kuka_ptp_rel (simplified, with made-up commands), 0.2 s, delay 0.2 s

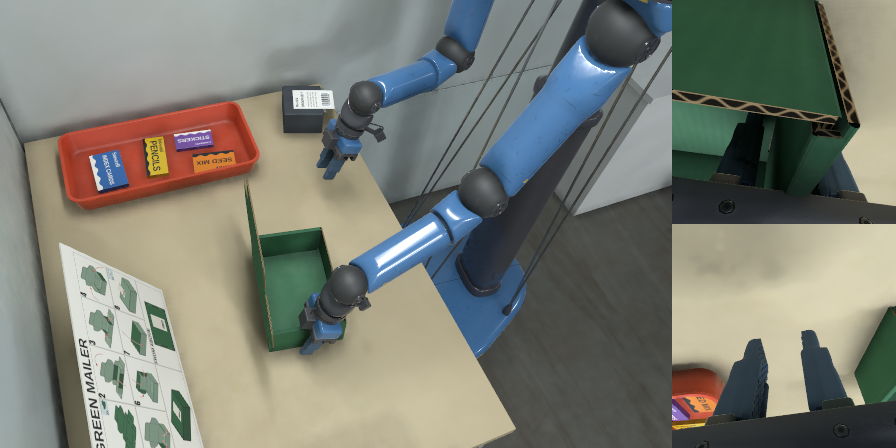R joints -24 -4 105 -6 -81 18, 455 -72 892, 36 4 -93, -11 99 1, 30. L joints 13 24 52 6 -57 -20, 618 319 801, 34 -1 -94, 8 100 2, 34. Torso joints 777. Base. Camera 826 850 1996, -25 -55 -80, -95 31 8

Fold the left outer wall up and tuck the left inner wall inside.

R: PTP_REL {A1 -0.09, A2 0.05, A3 -0.05, A4 -0.06, A5 -0.03, A6 0.08}
L: PTP_REL {A1 -0.19, A2 -0.17, A3 0.11, A4 -1.29, A5 0.44, A6 1.36}
L: GRIP(36.8)
